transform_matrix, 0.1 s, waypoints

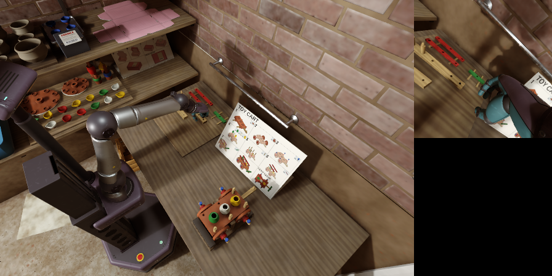R 594 63 962, 1 0 -100, 99 11 1, 26, tips 15 26 124, 24 68 125, 7 67 125, -10 40 66, -22 39 60. Base. Camera 169 -610 1865, 34 48 -81, 81 -58 -1
matrix: -0.115 0.993 0.011 0.594 0.993 0.115 0.000 0.063 -0.002 0.011 -1.000 0.962; gripper: 0.026; thumb: 0.015 0.026 0.124; index: 0.024 0.068 0.125; middle: 0.007 0.067 0.125; ring: -0.010 0.040 0.066; little: -0.022 0.039 0.060
base: 0.000 0.000 0.000

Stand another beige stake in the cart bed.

matrix: -0.096 0.995 0.024 0.615 0.995 0.096 0.003 0.149 0.001 0.024 -1.000 0.949
